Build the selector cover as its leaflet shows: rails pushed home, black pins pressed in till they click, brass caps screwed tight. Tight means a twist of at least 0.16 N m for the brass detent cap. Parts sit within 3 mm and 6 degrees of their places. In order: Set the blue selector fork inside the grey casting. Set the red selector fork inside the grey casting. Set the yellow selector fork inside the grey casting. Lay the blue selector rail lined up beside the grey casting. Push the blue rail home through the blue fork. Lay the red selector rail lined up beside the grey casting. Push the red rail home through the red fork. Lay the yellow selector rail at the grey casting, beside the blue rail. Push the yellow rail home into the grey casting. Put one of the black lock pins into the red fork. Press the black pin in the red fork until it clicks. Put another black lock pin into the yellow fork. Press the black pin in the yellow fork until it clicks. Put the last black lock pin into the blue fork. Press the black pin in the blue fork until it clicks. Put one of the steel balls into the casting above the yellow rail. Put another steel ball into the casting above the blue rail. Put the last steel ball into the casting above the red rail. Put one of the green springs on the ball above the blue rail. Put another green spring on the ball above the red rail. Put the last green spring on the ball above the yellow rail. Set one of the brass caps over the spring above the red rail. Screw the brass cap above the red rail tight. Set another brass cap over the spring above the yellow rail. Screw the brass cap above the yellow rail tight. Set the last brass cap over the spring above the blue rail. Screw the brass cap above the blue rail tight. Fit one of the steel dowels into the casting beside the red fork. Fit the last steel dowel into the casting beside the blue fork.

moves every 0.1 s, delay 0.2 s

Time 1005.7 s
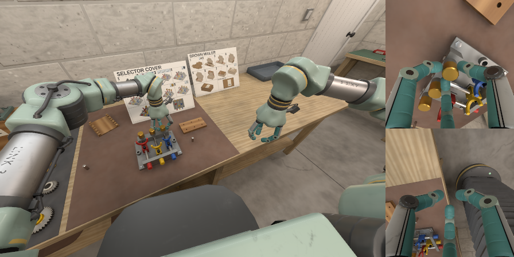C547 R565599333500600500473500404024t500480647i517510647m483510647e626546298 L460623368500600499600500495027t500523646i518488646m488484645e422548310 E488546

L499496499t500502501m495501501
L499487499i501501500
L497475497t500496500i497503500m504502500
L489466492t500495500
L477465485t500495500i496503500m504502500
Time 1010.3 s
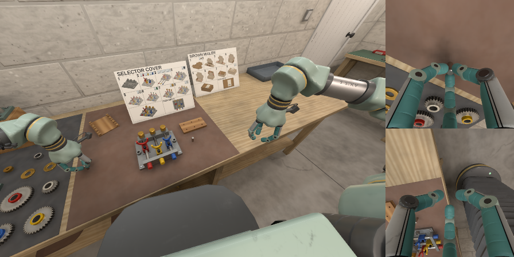C547 R565599333500600500473500404024t500480647i517510647m483510647e626546298 L380633319500600500600500495007t500512646i510495647m490494647e361549255 E488546

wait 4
L501499499
L501499500
hold
hold
hold
L501497499
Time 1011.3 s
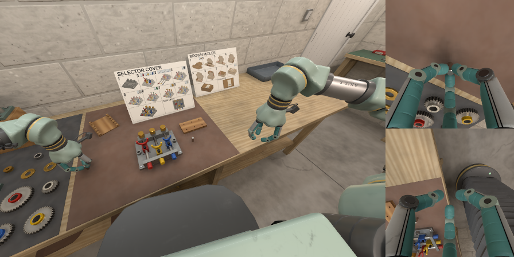C547 R565599333500600500473500404024t500480647i517510647m483510647e627546298 L380633320500600500600500495007t500512646i509495646m490495646e361549256 E488546

L501488499500499500500
L503478500500497500500
L517470504500491500500
L534469510500484500500
L553472516500479500500
L565477521500476501500e522486542
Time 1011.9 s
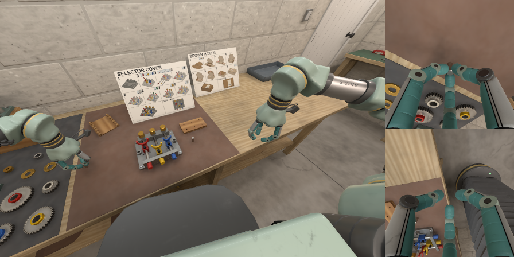C547 R565599333500600500473500404024t500480647i517510647m483510647e627546298 L381628320500600500600500499007t500512646i509495646m490495646e361547255 E488546

L572481522500475500500
L575482523500475500500
L575482522500474500500t500489495i488508492m512508493
L573485521500475500500
L564501519501478500500
